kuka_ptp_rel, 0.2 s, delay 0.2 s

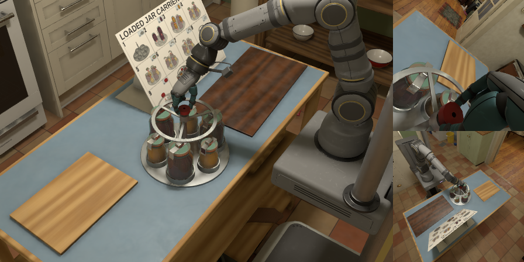R joints -15 14 3 107 43 42 -80, 447 217 979, 0 -1 -100, 36 93 -1, 16, tips 13 19 104, 13 58 105, 5 38 53. Torso joints 536. Base. Camera -148 986 1816, 42 -59 -69, -81 -59 0

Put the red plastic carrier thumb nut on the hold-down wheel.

GRIP(0.8)
